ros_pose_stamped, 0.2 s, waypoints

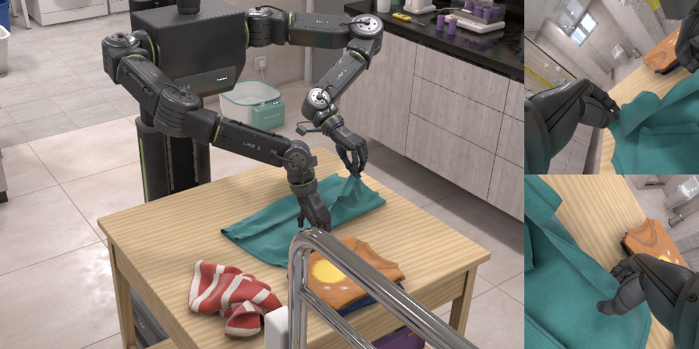R 604 20 846, -29 -9 -95, 90 30 -31, 44, tips 12 11 104, 18 67 105, 3 68 105, -10 68 102, -23 70 92. L 543 198 929, 33 6 -94, -93 -16 -34, 0, tips 12 -36 104, 18 -46 106, 3 -43 105, -10 -39 102, -23 -41 91. Base. Camera 1663 -795 1776, -73 47 -50, 54 84 -1
right_pose: {position: {x: 0.6036, y: 0.0201, z: 0.8462}, orientation: {x: -0.579, y: -0.800, z: 0.126, w: 0.092}}
right_gripper: {position: 0.0442}
right_thumb: {thumb_x: 0.0122, thumb_y: 0.0107, thumb_z: 0.1043}
right_index: {index_x: 0.0178, index_y: 0.0675, index_z: 0.1051}
right_middle: {middle_x: 0.0034, middle_y: 0.0676, middle_z: 0.1054}
right_ring: {ring_x: -0.0105, ring_y: 0.0680, ring_z: 0.1023}
right_little: {little_x: -0.0233, little_y: 0.0702, little_z: 0.0922}
left_pose: {position: {x: 0.5433, y: 0.1979, z: 0.9287}, orientation: {x: -0.755, y: 0.633, z: -0.111, w: 0.132}}
left_gripper: {position: 0.0000}
left_thumb: {thumb_x: 0.0125, thumb_y: -0.0359, thumb_z: 0.1036}
left_index: {index_x: 0.0181, index_y: -0.0462, index_z: 0.1058}
left_middle: {middle_x: 0.0030, middle_y: -0.0433, middle_z: 0.1046}
left_ring: {ring_x: -0.0104, ring_y: -0.0392, ring_z: 0.1024}
left_little: {little_x: -0.0228, little_y: -0.0412, little_z: 0.0912}
base: {forward: 0.0000, left: 0.0000, turn_left: 0.000}

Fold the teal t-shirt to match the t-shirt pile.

right_pose: {position: {x: 0.5906, y: 0.0149, z: 0.8533}, orientation: {x: -0.585, y: -0.797, z: 0.119, w: 0.085}}
right_gripper: {position: 0.0440}
right_thumb: {thumb_x: 0.0121, thumb_y: 0.0108, thumb_z: 0.1043}
right_index: {index_x: 0.0178, index_y: 0.0679, index_z: 0.1051}
right_middle: {middle_x: 0.0035, middle_y: 0.0679, middle_z: 0.1054}
right_ring: {ring_x: -0.0104, ring_y: 0.0685, ring_z: 0.1023}
right_little: {little_x: -0.0233, little_y: 0.0697, little_z: 0.0922}
left_pose: {position: {x: 0.5433, y: 0.1979, z: 0.9286}, orientation: {x: -0.755, y: 0.633, z: -0.111, w: 0.132}}
left_gripper: {position: 0.0003}
left_thumb: {thumb_x: 0.0158, thumb_y: -0.0560, thumb_z: 0.0936}
left_index: {index_x: 0.0167, index_y: -0.0330, index_z: 0.1004}
left_middle: {middle_x: 0.0033, middle_y: -0.0382, middle_z: 0.1020}
base: {forward: 0.0002, left: 0.0000, turn_left: 0.000}
